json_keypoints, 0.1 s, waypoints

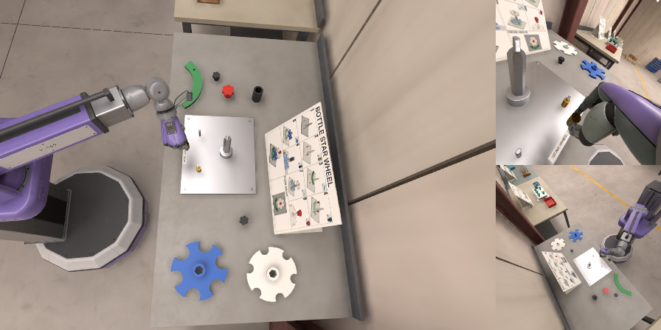R 622 101 108, 20 1 -98, 10 -99 1, 0, tips 15 34 122, 16 63 122, 7 32 70, -8 28 65, -17 31 56. Base. Camera 702 -308 1054, 14 31 -94, 99 -9 12
{"arm": {"points": [598.2, 99.9, 225.2, 620.8, 111.2, 107.5, 622.9, 91.3, 107.7], "thumb": [15.3, 33.6, 121.6], "index": [15.6, 63.3, 122.2], "middle": [7.1, 32.1, 69.7], "ring": [-7.7, 28.3, 64.8], "little": [-16.7, 30.9, 56.4]}, "base": [0.0, 0.0, 0.000]}

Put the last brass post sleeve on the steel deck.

{"arm": {"points": [610.6, 116.1, 230.8, 632.4, 129.4, 113.1, 636.2, 109.7, 113.3], "thumb": [16.2, 41.2, 118.8], "index": [17.0, 54.7, 120.4], "middle": [6.9, 32.2, 70.1], "ring": [-7.9, 28.4, 64.3], "little": [-16.2, 31.0, 56.8]}, "base": [0.2, 0.5, 0.000]}
